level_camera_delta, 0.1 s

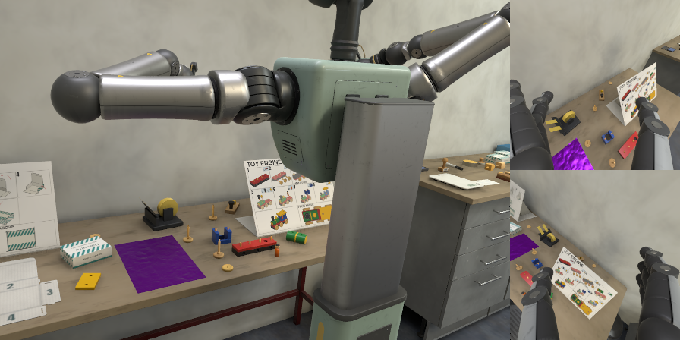R 303 73 1482, -73 48 49, 35 -36 87, 126, tips 0 -75 145, 23 74 147, 0 74 147, -23 74 147. L -169 169 1297, 13 41 90, 99 5 -16, 126, tips 0 74 145, 23 -103 129, 0 -72 147, -23 -103 129. Base. Camera 669, 2 28 96, 100 -7 0

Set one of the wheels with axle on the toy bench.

R500500500 L506530495491500491485t500490500i500500500m500510500r500500500 B500500500
